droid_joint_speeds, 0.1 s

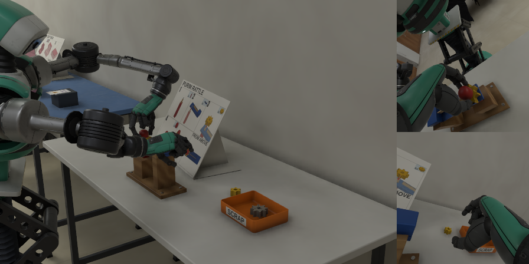R joints 100 41 -118 124 -9 -75 125, 548 -52 915, 64 22 -73, 76 -10 64, 35, tips 15 12 124, 15 81 125, 6 44 74, -10 40 66, -21 39 59. L joints 109 39 -107 80 131 -101 -120, 464 176 929, 0 1 -100, 94 34 1, 32, tips 14 -23 125, 24 -70 126, 5 -69 126, -10 -42 56, -22 -42 51. Torso joints 218. Base. Camera 235 -1553 1484, 23 92 -31, 97 -25 -2

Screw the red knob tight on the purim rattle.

[-0.04, -0.02, -0.02, -0.04, -0.04, 0.01, 0.03, 0.63, 0.000, 0.000, 0.000, 0.000, 0.000, 0.000, 0.000, 0.000, 0.000, 0.000, 0.000, 0.000, 0.000, 0.000, 0.000, 0.09, 0.65, -0.11, 0.56, 0.15, 1.12, 1.51, 0.55, 0.005, -0.009, 0.004, 0.000, 0.000, 0.000, 0.000, 0.000, 0.000, 0.005, 0.015, 0.008, 0.005, 0.006, 0.017, 0.015, 0.000, 0.000, 0.00]
